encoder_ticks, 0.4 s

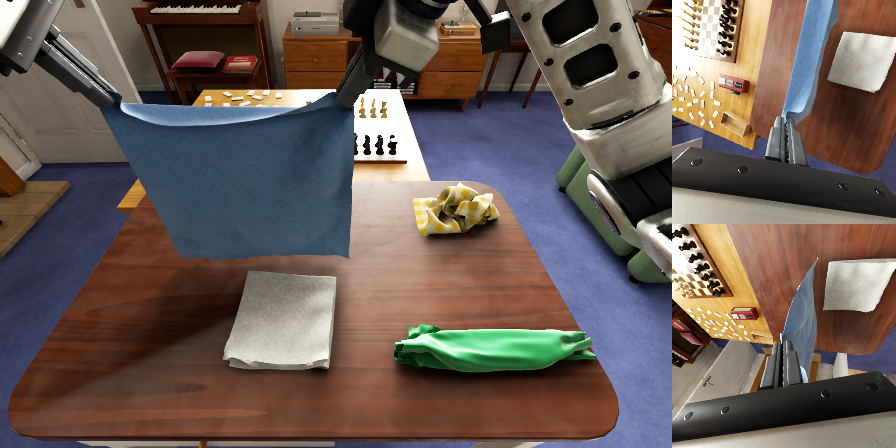R joints 76 16 -42 99 68 -104 152, 483 -14 1126, 34 42 -84, -93 0 -37, 2. L joints 126 63 -105 101 106 -79 -54, 481 277 1126, 36 -21 -91, -93 -1 -37, 2. Torso joints 402. Base. Head 0 46. Camera 121 0 1276, 70 0 -72, 0 -100 0
2912,2230,1576,3179,2822,859,3777,2,3482,2764,851,3199,3251,1147,1438,2,402,0,0,2048,2048,2569

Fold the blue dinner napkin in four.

2982,2252,1541,3170,2889,873,3809,4,3514,2757,866,3186,3275,1106,1439,4,403,0,0,2048,2048,2568
